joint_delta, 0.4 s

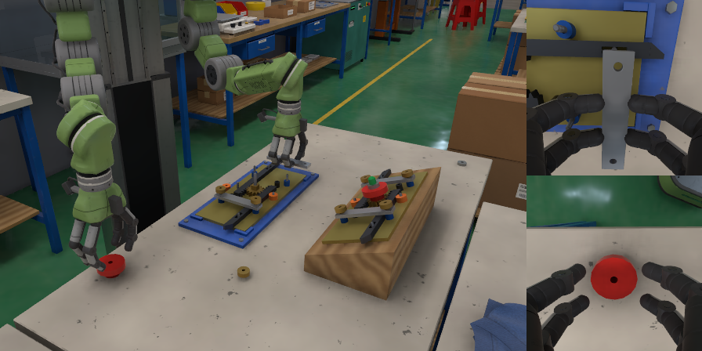R joints 20 3 57 42 134 128 4, 530 -362 52, 0 0 -100, -35 94 0, 55, tips 18 -35 146, 18 35 146, -18 35 146, -18 -35 147. L joints -3 -20 64 65 53 -139 -14, 469 178 56, 1 1 -100, -34 94 1, 19, tips 19 19 129, 18 -16 130, -18 -17 130, -18 18 130. Torso joints 710. Base. Camera 1292 -614 598, -68 58 -45, 65 76 0

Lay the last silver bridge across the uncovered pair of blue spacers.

R500500500500501500500501t500500500i500500500m500500500r500500500 L421488524481500508575485t500495497i500509495m500511495r500489495 B500500500
